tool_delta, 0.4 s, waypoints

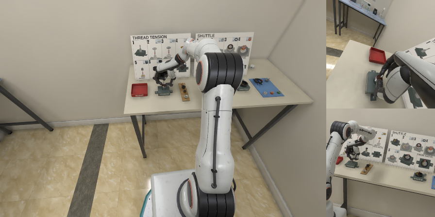R 4 582 689, -5 100 -9, -95 -2 32, 7, tips 25 45 154, 26 85 157, 9 62 101, -14 57 91, -30 56 82. Camera 642, 0 77 64, 100 0 0

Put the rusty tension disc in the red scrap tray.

R502500480500499500493t500504499i500496498m500500493r500501494l501501495
